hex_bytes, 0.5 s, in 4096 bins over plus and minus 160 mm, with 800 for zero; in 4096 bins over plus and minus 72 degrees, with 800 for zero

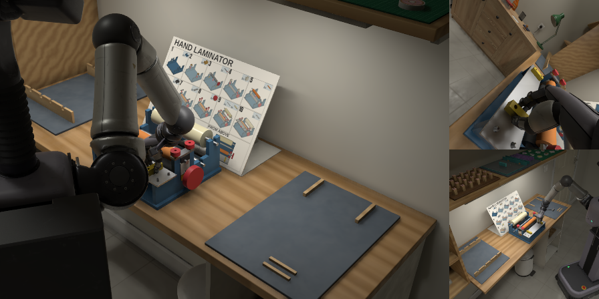R -166 825 1199, 0 100 0, -72 0 70, 11, tips 12 27 104, 20 50 106, 5 51 105, -8 36 47. Base. Camera 1779, 1 54 84, 100 -2 0

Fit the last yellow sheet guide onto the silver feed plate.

800800800800800800C657E67048478178AC82780A890826800800800800800800
